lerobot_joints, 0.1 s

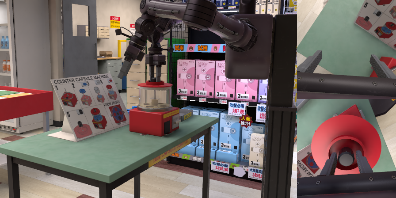R joints 120 5 -113 90 -71 30 125, 469 24 254, 0 0 -100, -75 66 0, 43. L joints 118 65 -102 112 -84 -6 -33, 525 320 303, 41 9 -91, 20 -98 0, 110. Torso joints 717. Base. Camera 66 1577 420, 27 -95 -16, -96 -27 1
{"right_j1.pos": 120.1, "right_j2.pos": 5.1, "right_j3.pos": -112.6, "right_j4.pos": 89.9, "right_j5.pos": -70.5, "right_j6.pos": 30.0, "right_j7.pos": 125.1, "right_grip.pos": 39, "left_j1.pos": 117.5, "left_j2.pos": 65.3, "left_j3.pos": -102.1, "left_j4.pos": 111.7, "left_j5.pos": -84.2, "left_j6.pos": -5.9, "left_j7.pos": -33.1, "left_grip.pos": 100, "t1.pos": 717.5, "forward.pos": 0.0, "left.pos": 0.0, "turn_left.pos": 0.0}

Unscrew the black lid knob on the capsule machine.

{"right_j1.pos": 120.1, "right_j2.pos": 5.0, "right_j3.pos": -113.0, "right_j4.pos": 89.8, "right_j5.pos": -70.1, "right_j6.pos": 30.1, "right_j7.pos": 144.6, "right_grip.pos": 23, "left_j1.pos": 117.5, "left_j2.pos": 65.4, "left_j3.pos": -102.1, "left_j4.pos": 111.7, "left_j5.pos": -84.1, "left_j6.pos": -6.0, "left_j7.pos": -33.1, "left_grip.pos": 100, "t1.pos": 718.4, "forward.pos": 0.0, "left.pos": 0.1, "turn_left.pos": 0.0}
